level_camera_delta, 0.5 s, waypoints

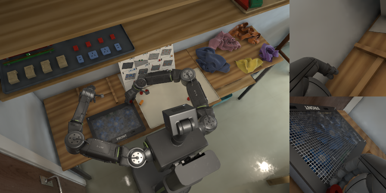R -45 1310 655, 0 100 -1, -82 -1 -57, 17, tips 12 24 104, 20 52 105, 5 55 105, -8 35 47, -18 35 42. L -290 1238 665, 0 100 0, 18 0 -98, 81, tips 13 11 103, 20 -89 104, 5 -90 105, -9 -33 55, -18 -33 50. Base. Camera 1362, 4 88 47, 100 -4 0

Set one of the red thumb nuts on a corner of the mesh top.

R500492500500500500485t501511497i499495499m500494498r500500500l500500500 L500500500500500500499t501500500i500500501m500500500r500500500l500500501 B500500500
